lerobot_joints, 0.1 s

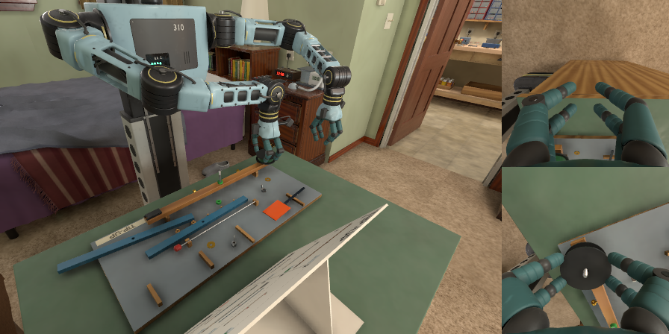R joints 67 -18 -90 60 67 -85 100, 386 172 844, 0 0 -100, 94 -35 0, 54, tips 19 -34 118, 19 36 119, -19 35 118, -19 -34 118. L joints 88 71 -106 94 -92 72 24, 462 401 868, 0 0 -100, 100 1 0, 26, tips 18 21 131, 19 -21 131, -19 -20 131, -19 21 131. Torso joints 709. Base. Camera 883 -379 1274, -60 58 -54, 68 73 3
{"right_j1.pos": 67.0, "right_j2.pos": -18.1, "right_j3.pos": -89.7, "right_j4.pos": 60.4, "right_j5.pos": 67.2, "right_j6.pos": -85.4, "right_j7.pos": 99.6, "right_grip.pos": 48, "right_thumb_x.pos": 18.6, "right_thumb_y.pos": -34.4, "right_thumb_z.pos": 118.1, "right_index_x.pos": 18.6, "right_index_y.pos": 35.7, "right_index_z.pos": 118.6, "right_middle_x.pos": -18.6, "right_middle_y.pos": 35.3, "right_middle_z.pos": 118.5, "right_ring_x.pos": -18.6, "right_ring_y.pos": -34.3, "right_ring_z.pos": 118.4, "left_j1.pos": 87.7, "left_j2.pos": 71.4, "left_j3.pos": -105.8, "left_j4.pos": 94.2, "left_j5.pos": -92.4, "left_j6.pos": 72.0, "left_j7.pos": 23.9, "left_grip.pos": 23, "left_thumb_x.pos": 18.5, "left_thumb_y.pos": 21.3, "left_thumb_z.pos": 130.9, "left_index_x.pos": 18.6, "left_index_y.pos": -20.5, "left_index_z.pos": 130.8, "left_middle_x.pos": -18.6, "left_middle_y.pos": -20.5, "left_middle_z.pos": 130.9, "left_ring_x.pos": -18.6, "left_ring_y.pos": 20.6, "left_ring_z.pos": 131.1, "t1.pos": 709.1, "forward.pos": 0.0, "left.pos": 0.0, "turn_left.pos": 0.0}

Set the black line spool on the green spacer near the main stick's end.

{"right_j1.pos": 67.7, "right_j2.pos": -18.0, "right_j3.pos": -89.3, "right_j4.pos": 61.2, "right_j5.pos": 67.6, "right_j6.pos": -86.1, "right_j7.pos": 99.9, "right_grip.pos": 56, "right_thumb_x.pos": 18.6, "right_thumb_y.pos": -40.6, "right_thumb_z.pos": 127.3, "right_index_x.pos": 18.6, "right_index_y.pos": 39.7, "right_index_z.pos": 127.3, "right_middle_x.pos": -18.6, "right_middle_y.pos": 39.3, "right_middle_z.pos": 127.1, "right_ring_x.pos": -18.6, "right_ring_y.pos": -40.5, "right_ring_z.pos": 128.1, "left_j1.pos": 87.7, "left_j2.pos": 71.4, "left_j3.pos": -105.8, "left_j4.pos": 94.2, "left_j5.pos": -92.4, "left_j6.pos": 72.0, "left_j7.pos": 23.9, "left_grip.pos": 23, "left_thumb_x.pos": 18.5, "left_thumb_y.pos": 21.5, "left_thumb_z.pos": 130.9, "left_index_x.pos": 18.6, "left_index_y.pos": -20.2, "left_index_z.pos": 130.9, "left_middle_x.pos": -18.6, "left_middle_y.pos": -20.1, "left_middle_z.pos": 131.2, "left_ring_x.pos": -18.6, "left_ring_y.pos": 20.1, "left_ring_z.pos": 131.4, "t1.pos": 709.1, "forward.pos": 0.1, "left.pos": 0.0, "turn_left.pos": 0.0}
